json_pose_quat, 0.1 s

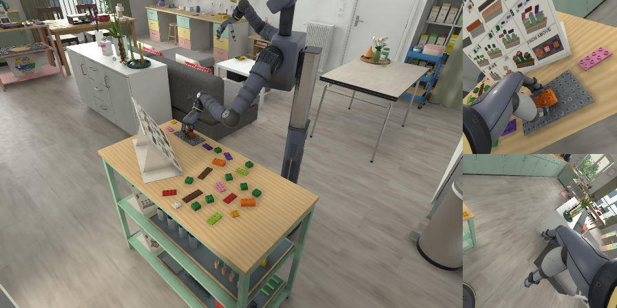R 461 -167 464, 0 0 -100, 100 0 0, 96, tips 15 -12 123, 21 106 124, 4 106 125, -13 107 122, -28 104 102. L 472 348 36, 0 0 -100, -38 -92 0, 26, tips 15 -26 124, 24 -67 125, 6 -67 125, -10 -43 56, -22 -41 51. Base. Camera -295 1599 893, 30 -76 -57, -92 -38 3
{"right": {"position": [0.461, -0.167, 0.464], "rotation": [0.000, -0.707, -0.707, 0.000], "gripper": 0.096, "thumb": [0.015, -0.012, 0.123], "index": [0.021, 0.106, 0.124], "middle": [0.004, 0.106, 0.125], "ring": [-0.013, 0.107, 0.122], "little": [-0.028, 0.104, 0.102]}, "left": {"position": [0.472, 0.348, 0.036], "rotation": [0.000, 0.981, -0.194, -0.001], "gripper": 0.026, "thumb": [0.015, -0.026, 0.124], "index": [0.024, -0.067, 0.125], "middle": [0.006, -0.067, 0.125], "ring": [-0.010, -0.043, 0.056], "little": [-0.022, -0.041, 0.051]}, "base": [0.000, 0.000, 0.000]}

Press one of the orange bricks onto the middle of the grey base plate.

{"left": {"position": [0.472, 0.348, 0.035], "rotation": [0.000, 0.981, -0.195, -0.001], "gripper": 0.011, "thumb": [0.018, -0.049, 0.117], "index": [0.022, -0.054, 0.121], "middle": [0.006, -0.057, 0.121], "ring": [-0.010, -0.044, 0.056]}}
